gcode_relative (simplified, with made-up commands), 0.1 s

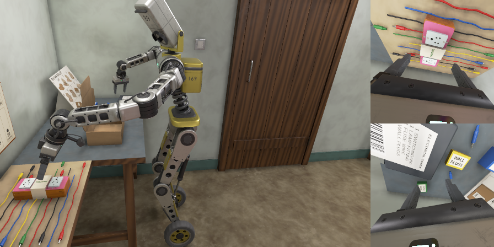R 370 -473 108, 15 -22 -96, 85 53 1, 64. L 556 508 118, 40 -1 -92, 0 100 -1, 104. Base. Camera 193 1317 657, -17 -89 -41, -99 16 5

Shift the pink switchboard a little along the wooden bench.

T1 G91 G1 X-2.5 Y-25.4 Z-1.4 A0.5 B0.3 C-4.2 S64.4
